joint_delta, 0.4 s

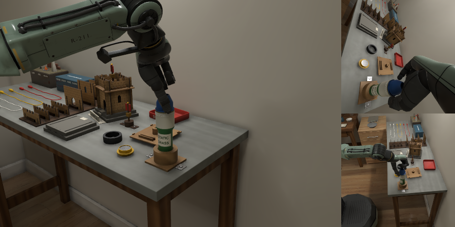R joints 26 8 96 31 -77 -80, 599 -137 170, 25 -23 -94, 67 74 0, 37, tips 20 18 148, 20 94 150, 8 52 89, -13 49 80. Torso joints 826. Base. Camera 34 -608 405, 74 58 -34, 62 -79 -1

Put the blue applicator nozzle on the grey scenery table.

R500500500500500500488t500508500i500491500m500500500r500500500 B500500500
